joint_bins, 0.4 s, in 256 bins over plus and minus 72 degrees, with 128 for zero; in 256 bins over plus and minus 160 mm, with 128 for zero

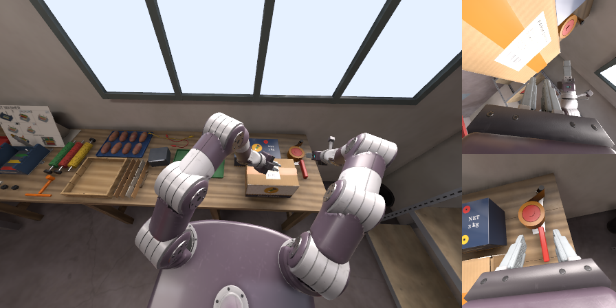R joints 28 56 13 80 -83 -19 -123, 612 -394 188, 62 5 -78, 8 -100 0, 56. L joints -28 41 23 95 -61 -38 -35, 466 -162 245, 25 -75 -62, 66 -34 67, 15. Torso joints 839. Base. Head 8 53. Camera 18 8 908, 60 8 -80, 14 -99 0

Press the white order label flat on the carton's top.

128 128 128 128 128 128 128 151 130 130 129 120 111 129 100 42 128 128 128 128 128 128
